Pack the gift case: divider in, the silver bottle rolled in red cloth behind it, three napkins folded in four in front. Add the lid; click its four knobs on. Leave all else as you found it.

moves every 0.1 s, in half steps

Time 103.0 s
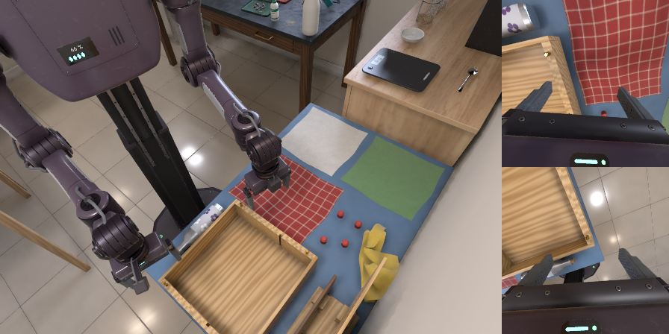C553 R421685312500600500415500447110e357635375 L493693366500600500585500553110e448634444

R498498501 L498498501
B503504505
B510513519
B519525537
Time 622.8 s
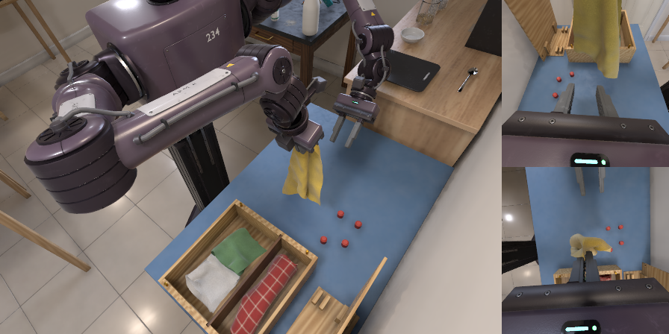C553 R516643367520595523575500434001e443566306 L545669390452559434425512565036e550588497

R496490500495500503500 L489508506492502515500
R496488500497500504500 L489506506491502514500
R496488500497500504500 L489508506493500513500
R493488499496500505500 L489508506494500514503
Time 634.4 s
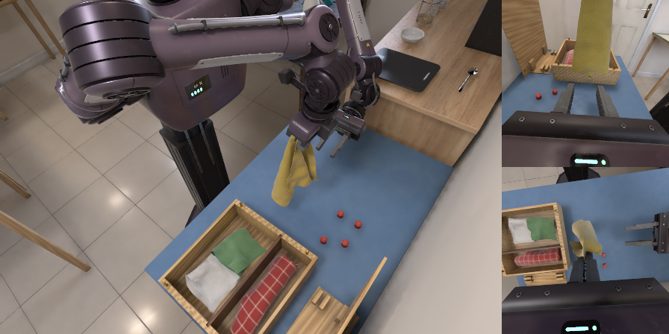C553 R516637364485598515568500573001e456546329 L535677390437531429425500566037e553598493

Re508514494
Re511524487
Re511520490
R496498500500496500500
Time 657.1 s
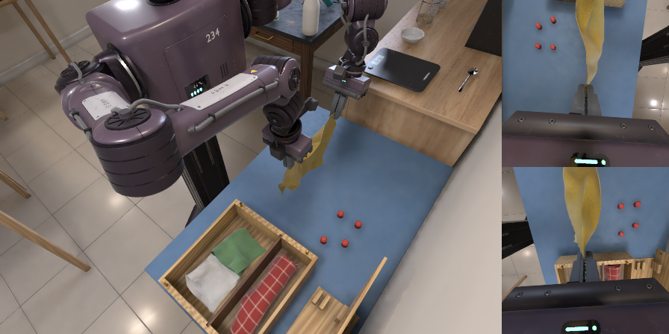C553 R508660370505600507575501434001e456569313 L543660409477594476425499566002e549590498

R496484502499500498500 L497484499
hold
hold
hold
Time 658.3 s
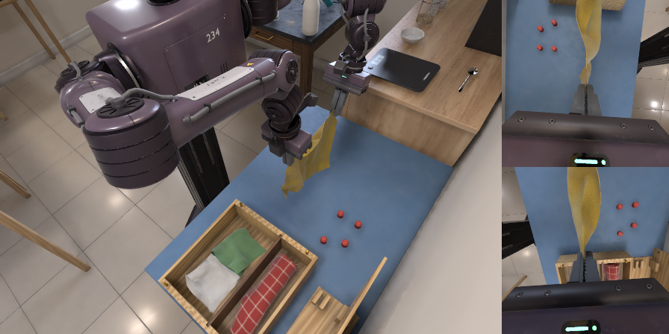C553 R508658370506600506575500434001e456567314 L544658409477594474425500566002e548590499

hold
hold
hold
hold
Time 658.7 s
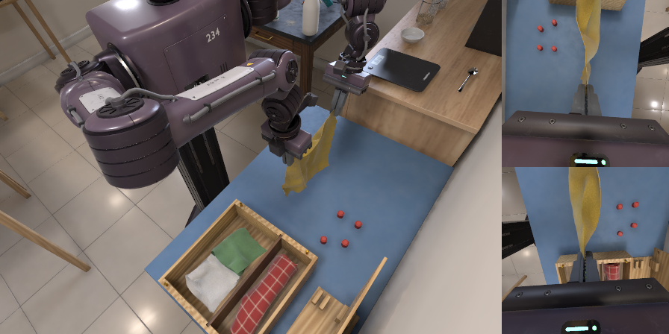C553 R508658370506600506575500434001e456567314 L543658409477594474425500566002e548590499

hold
hold
hold
hold
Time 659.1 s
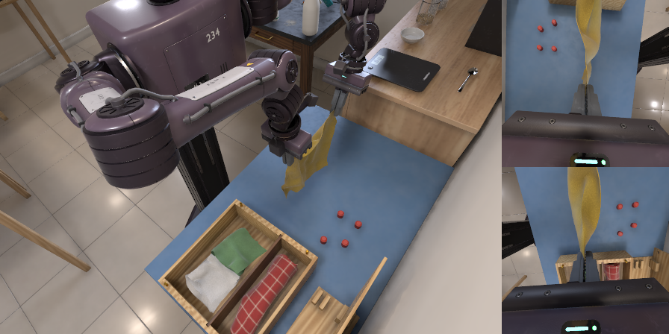C553 R508658370506600506575500434001e456567314 L543658409477594474425500566002e548590499

hold
hold
hold
hold
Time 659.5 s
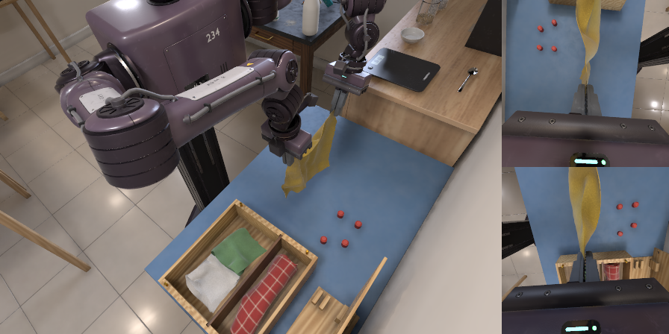C553 R508658370506600506575500434001e456567314 L543658409477594474425500566002e548590499

hold
hold
hold
hold
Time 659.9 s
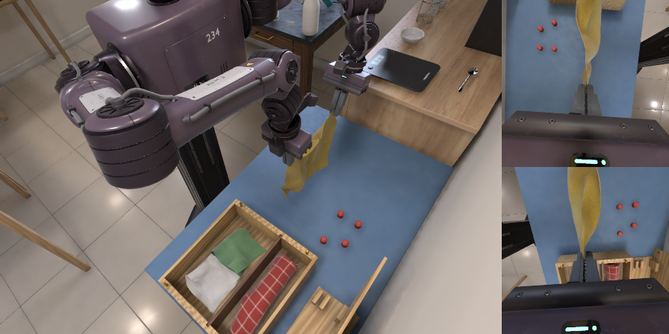C553 R508658370506600506575500434001e456567314 L543658409477594474425500566002e548590499

hold
hold
hold
hold
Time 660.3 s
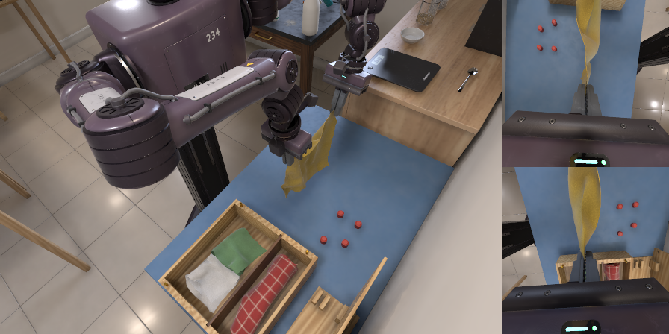C553 R508658370506600506575500434001e456567314 L543658409477594474425500566002e548590499

hold
hold
hold
R496510500 L499510503
R493522499 L500522509498500501500
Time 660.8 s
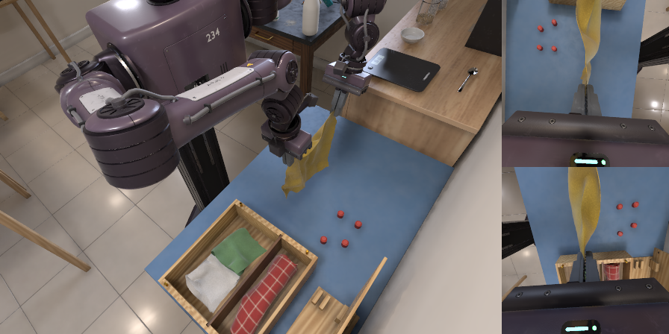C553 R508659370506600506575500434001e456567314 L544659409477594474425500566002e548590499

R488540499 L499540516496500502500
R483556502 L498554522496500502500
R475562513 L485560528496500502500
R466560522 L474560532
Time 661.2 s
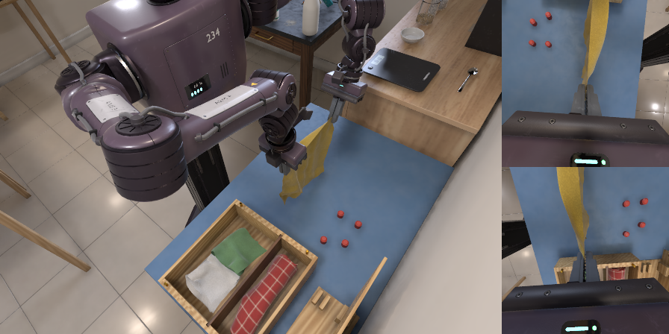C553 R505671371506600507575500434001e458574313 L543671414475593472425500566002e544589503

R460560528 L466558534501500497500
R463562528e521536509 L466558529503500496500
R475564517503500501500e514536506 L478562518508500498500
R488566504506500503500 L493566508511500499500
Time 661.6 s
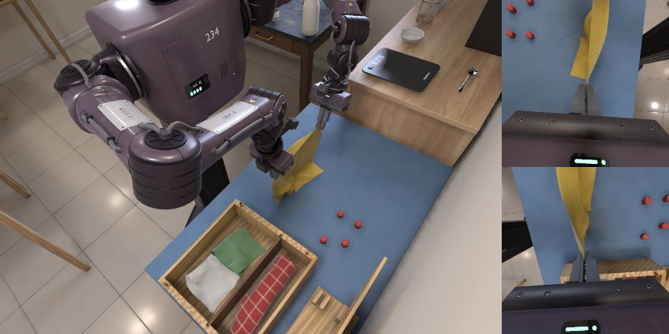C553 R499685377506600507575501434001e461583314 L537685420476594475425499566002e543589504

R506568490508500507500 L508566494513500500500
R518566479509500509500 L519564481517500502500
R523558475510500511500 L524558476518500504500
R526552473509500509500 L525550475515500503500
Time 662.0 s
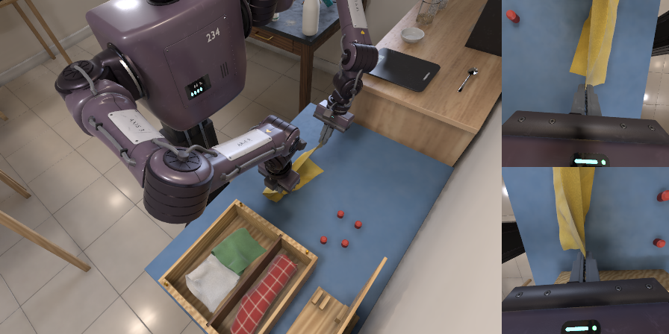C553 R502699373499599515575511435001e462593314 L540700416474596486425489566002e556596490

R526546473508500507500 L528544476514502502500
R526542473508500507500e515522515 L529540474514502502500
R528540472507502510500 L528538472514502502500e532526420
R530538471507500510500 L529538474514502502500e528520420
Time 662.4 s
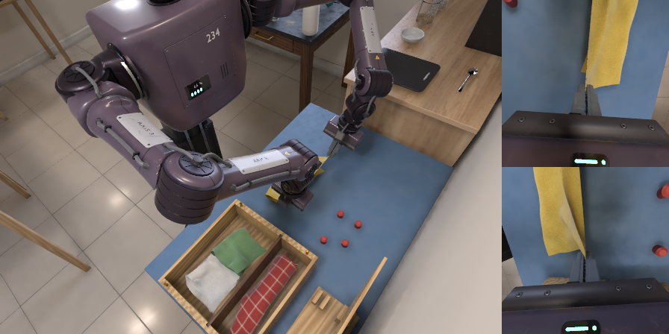C553 R509710367492597521573520435001e465598317 L547710410472596498427480565002e563602474

R529534474506500508500 L529534474513502502500e521522424
R527530474505500506500 L527530474513502502500e513526430
R525528475505500506500 L524526476513502502500e509526430
R525526475505500506500 L524524476510500502500e506520434
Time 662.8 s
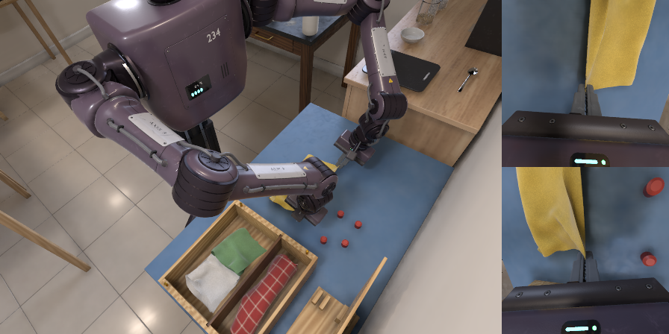C553 R515716362487596526572527437001e469604323 L553716405470595507428472564002e567607459

R524522476505500506500e517534536 L524522476508500503500
R521520480505500504500e515540537 L523520479508502503500
R515516485504500503500e516532535 L517516484507502501500
R508508489e514522527 L509508491504502500500
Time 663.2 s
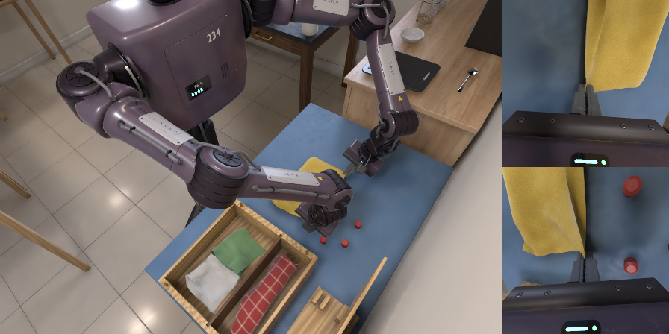C553 R521722356482594530571533438001e472611330 L560722400468594514429466562002e567611447

R502502495501500502500e508512520 L501502497
hold
R496498502
hold
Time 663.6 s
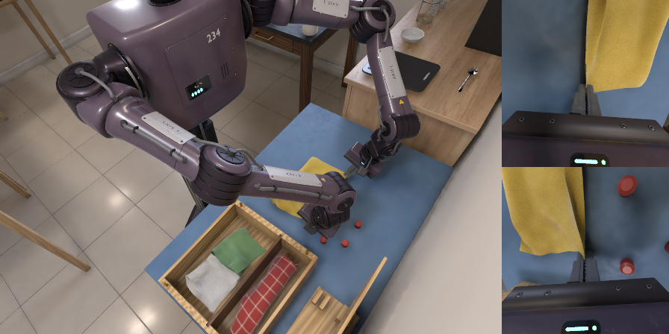C553 R522723356481593530571534438001e473612332 L560722399468593515430466562002e567611445

hold
hold
R496498500500500500516 L497498499500500500516
hold
hold
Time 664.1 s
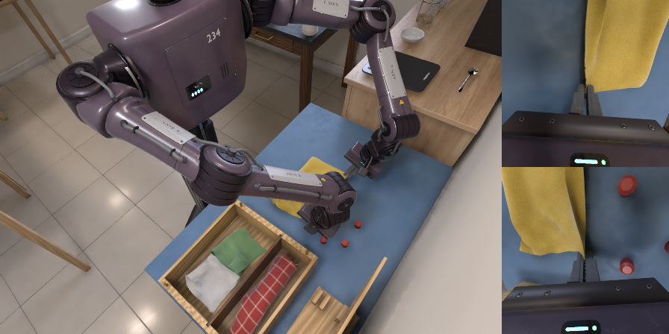C553 R522723356481593530571534438001e473612332 L560723399468593514430466562011e567611445

hold
hold
hold
R497494499 L500496500
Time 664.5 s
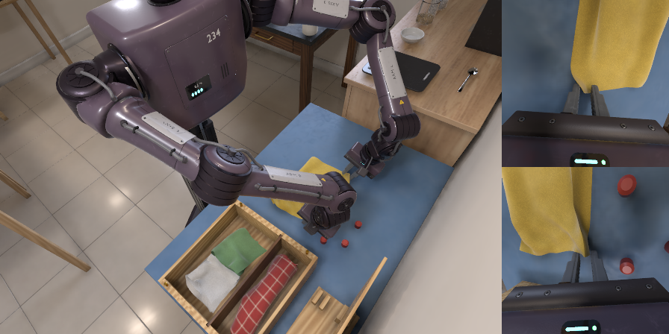C553 R522722356481593530571534438017e473612332 L560723399467593515430466562018e567611445

R501488497 L504490498
R503480492 L509482495
R505468488501500497500 L513474491502498499500
R502462487501502493505 L511472487503494496503
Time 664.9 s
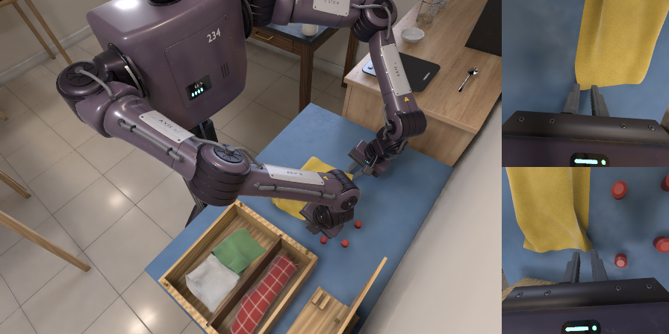C553 R524717354483594530571533438017e473609330 L563718398468594515429466561018e567610445

R497462490501502488500 L503472485503488494500
R492462493501502484511 L496474484504480491506
R487462498501502479500 L489476488505476488500
R485462501501502477506 L485478488507472487504
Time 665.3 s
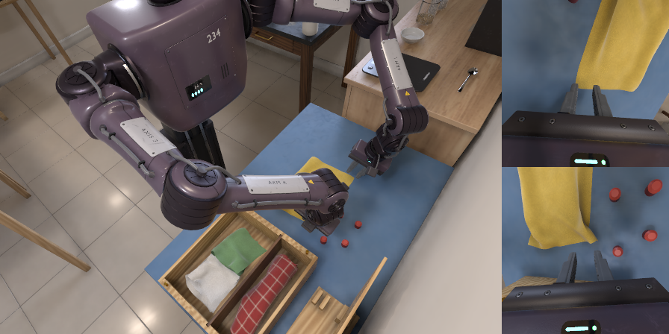C553 R523710352494595531574525437028e464603317 L563714395472595514419469550024e567608446

R483462502501504477500 L484480486507472487500
R484462499501504477507 L485480485507472487503
R484462499503502476500 L485480485507472487500
R484464499503502476506 L485480485507472487504e502486487
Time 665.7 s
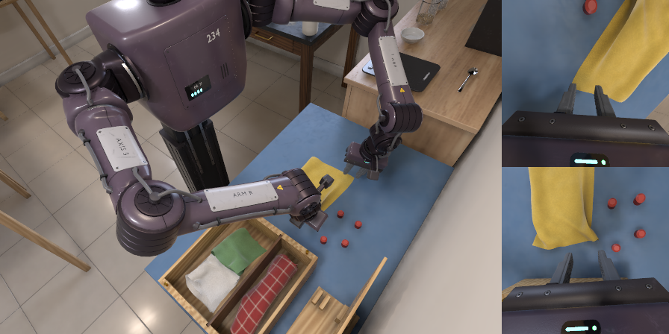C553 R519701352515594532576510435047e450600306 L559709391479597513407476527034e568607446

R485464501501504477500 L484480486504472487500e505478479
R485464501504502478506 L484482486505470488500e502484483
R486466503508502480500 L483486489503470489500e501496488
R488470502511502483505 L480490488502470490504
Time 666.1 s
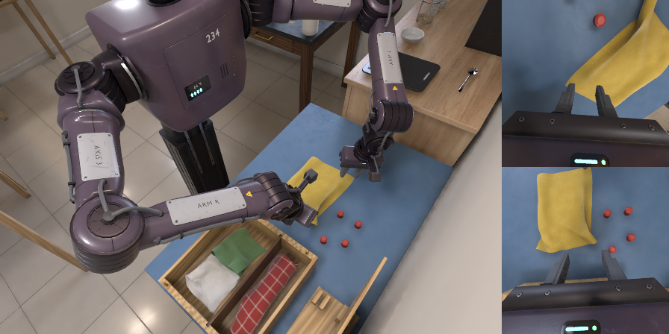C553 R516693353530589535575500434058e436598299 L556706388485598512401485504038e568603444

R488472502516500483500e447502485 L479494491499470494500
R488472502518500484505e451500488 L479496491499470494500
R488474502517500484500 L479496491498468492500
R488474504517500484505 L477494490498470492504
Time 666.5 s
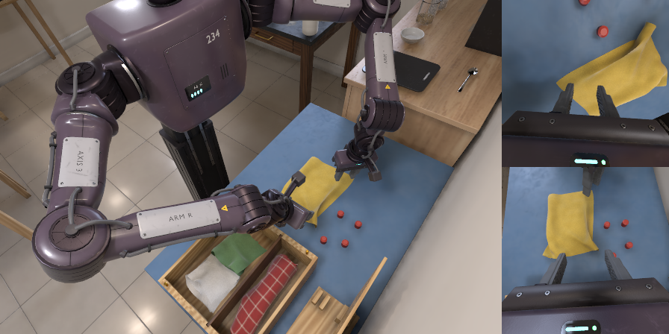C553 R514687353541579545575499434068e424598296 L552705385488599508403490480042e568605446

R488472504518500484500 L478496489499470494500
R488472502518500484505 L479496491497470495500
R488472502518500486500 L479496491496468493500
R488472502518500486505 L479496491498468492504
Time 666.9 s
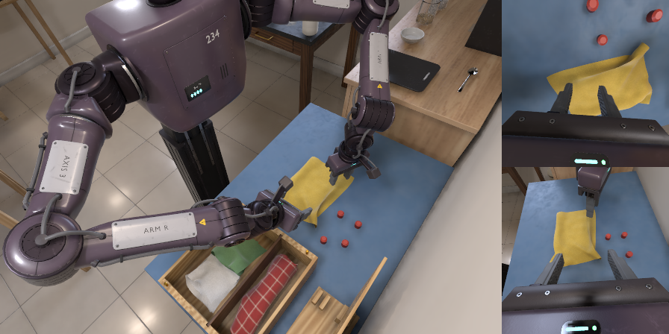C553 R512681353549567556575500434078e413600295 L547704383492600504410494457046e568606446

R488472502517500484500 L479496491499470494500
R488472502517498484505 L479496491499470494500
R488472502517498484500 L481496490498470492500
R488472502517500484505 L482496491498470492503
